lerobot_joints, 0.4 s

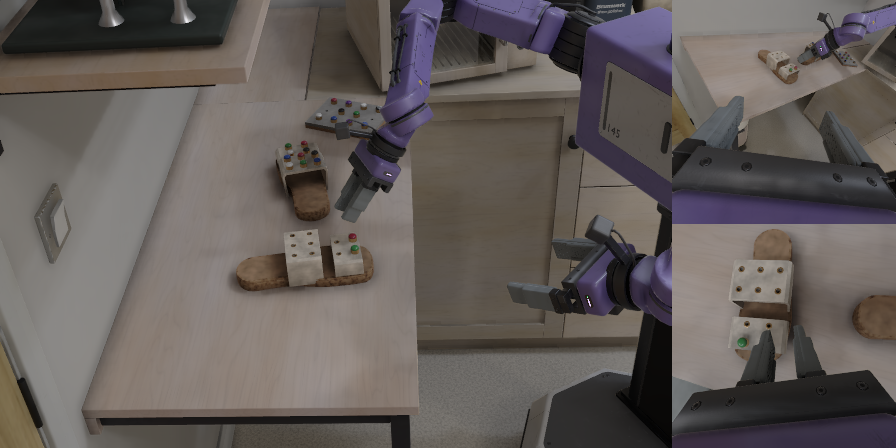R joints 115 51 60 112 45 72 54, 591 -215 95, 58 -5 -81, -9 -100 0, 26. L joints 152 1 -30 104 113 -110 89, 518 249 255, 29 -88 -38, -93 -35 9, 94. Torso joints 761. Camera 1109 972 1024, -31 -74 -59, -90 43 -7
{"right_j1.pos": 114.6, "right_j2.pos": 50.9, "right_j3.pos": 60.2, "right_j4.pos": 111.6, "right_j5.pos": 45.5, "right_j6.pos": 71.7, "right_j7.pos": 54.3, "right_grip.pos": 27, "left_j1.pos": 152.0, "left_j2.pos": 0.8, "left_j3.pos": -30.1, "left_j4.pos": 103.9, "left_j5.pos": 112.7, "left_j6.pos": -110.1, "left_j7.pos": 89.3, "left_grip.pos": 100, "t1.pos": 760.6}

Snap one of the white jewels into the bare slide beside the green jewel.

{"right_j1.pos": 121.4, "right_j2.pos": 70.1, "right_j3.pos": 54.6, "right_j4.pos": 118.4, "right_j5.pos": 42.9, "right_j6.pos": 73.8, "right_j7.pos": 46.4, "right_grip.pos": 27, "left_j1.pos": 151.9, "left_j2.pos": 0.8, "left_j3.pos": -30.1, "left_j4.pos": 103.8, "left_j5.pos": 112.8, "left_j6.pos": -110.1, "left_j7.pos": 89.3, "left_grip.pos": 100, "t1.pos": 760.6}
